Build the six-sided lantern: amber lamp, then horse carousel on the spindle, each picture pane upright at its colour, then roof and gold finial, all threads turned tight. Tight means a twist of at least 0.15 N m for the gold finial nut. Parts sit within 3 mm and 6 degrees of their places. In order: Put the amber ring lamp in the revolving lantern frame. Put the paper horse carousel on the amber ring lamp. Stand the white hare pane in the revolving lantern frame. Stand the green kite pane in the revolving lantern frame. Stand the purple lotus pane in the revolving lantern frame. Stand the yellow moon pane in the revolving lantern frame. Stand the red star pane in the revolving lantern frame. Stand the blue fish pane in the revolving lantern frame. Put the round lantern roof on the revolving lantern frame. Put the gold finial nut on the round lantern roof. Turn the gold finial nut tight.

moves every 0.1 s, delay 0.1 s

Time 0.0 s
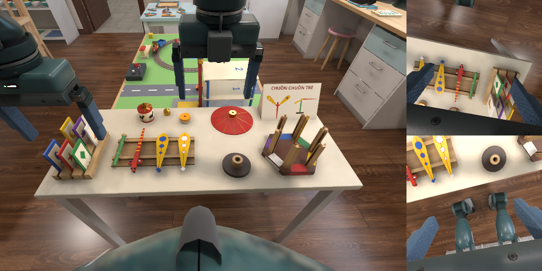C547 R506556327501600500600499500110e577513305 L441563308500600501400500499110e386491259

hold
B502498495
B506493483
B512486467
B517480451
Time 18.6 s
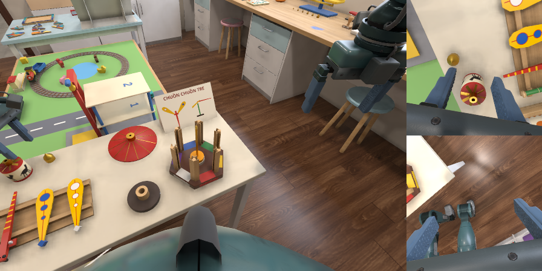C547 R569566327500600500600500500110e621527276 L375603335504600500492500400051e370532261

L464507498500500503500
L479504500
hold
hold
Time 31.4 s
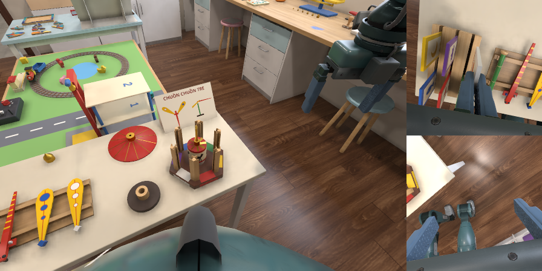C547 R569566327500600500600500500110e621527276 L352593289500600500588500547004e368552217

L559481518499494499500
L560482518500494499500
L560483518500493499500
L560485519500493499500
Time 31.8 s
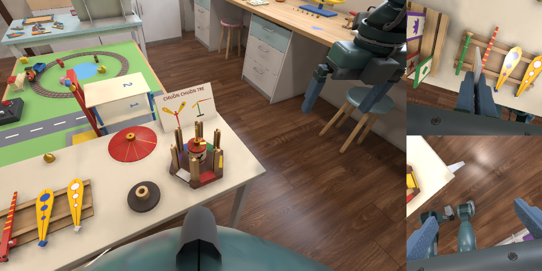C547 R569567327500600500600500500110e621527276 L376584296499600500584501555004e365546226

L562487520500494499500
L563490520500494500500
L562494519500494500500
L562497519501494499500
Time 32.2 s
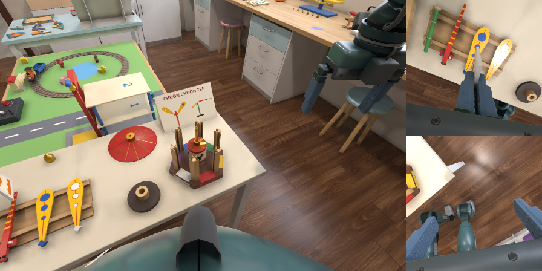C547 R569567327500600500600500500110e621527276 L402579304499600499578501562004e365536243

L562499519501494499500e513471552
L563500519500494499500e518469554
L563500520500493499500e525470556
L564501520500493499500e532474557
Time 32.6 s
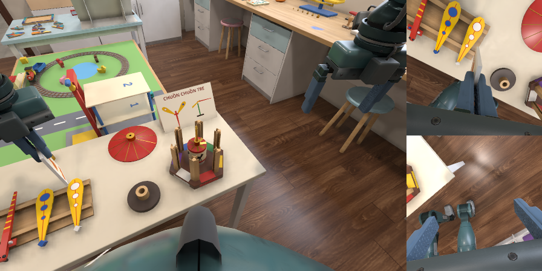C547 R569566327500600500600500500110e621527276 L428578311499600500573501569004e373524266

L563501520500494499500e538478555
L563500520501494499500e542482551
L563500520501493499500e547485547
L563501520501493499500e551488543
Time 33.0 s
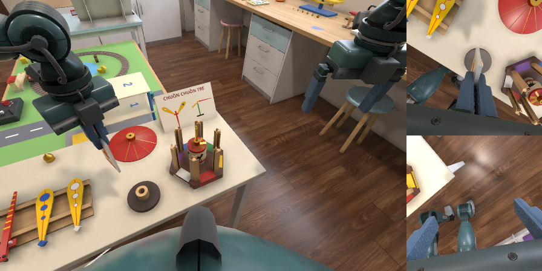C547 R569566327500600500600500500110e621527276 L454578319499600500566501575004e391515288

L562501519500494499500e553491538
L558500518500495499500
L551500516501495499500
L538501512501496499500
